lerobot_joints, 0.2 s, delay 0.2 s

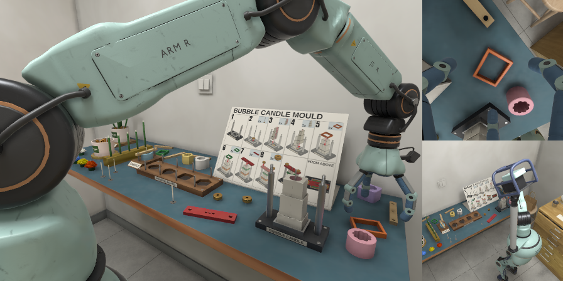R joints 41 53 64 6 57 130, 464 -429 872, 0 0 -100, -100 -9 0, 109, tips 0 -63 147, 54 31 147, -54 31 147. Torso joints 271. Base. Camera -156 -291 1174, 87 41 -26, 42 -91 -2
{"j1.pos": 41.4, "j2.pos": 52.6, "j3.pos": 64.0, "j4.pos": 6.2, "j5.pos": 57.4, "j6.pos": 130.3, "grip.pos": 77, "thumb_x.pos": 0.0, "thumb_y.pos": -63.0, "thumb_z.pos": 147.0, "index_x.pos": 54.3, "index_y.pos": 31.2, "index_z.pos": 147.0, "middle_x.pos": -53.8, "middle_y.pos": 31.2, "middle_z.pos": 146.7, "t1.pos": 271.3, "forward.pos": 0.0, "left.pos": 0.0, "turn_left.pos": 0.0}

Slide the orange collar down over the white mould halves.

{"j1.pos": 41.3, "j2.pos": 53.0, "j3.pos": 64.5, "j4.pos": 6.2, "j5.pos": 56.4, "j6.pos": 130.3, "grip.pos": 71, "thumb_x.pos": 0.0, "thumb_y.pos": -57.0, "thumb_z.pos": 147.0, "index_x.pos": 51.3, "index_y.pos": 29.2, "index_z.pos": 147.0, "middle_x.pos": -49.8, "middle_y.pos": 29.2, "middle_z.pos": 146.7, "t1.pos": 271.3, "forward.pos": -0.3, "left.pos": -0.1, "turn_left.pos": 0.0}
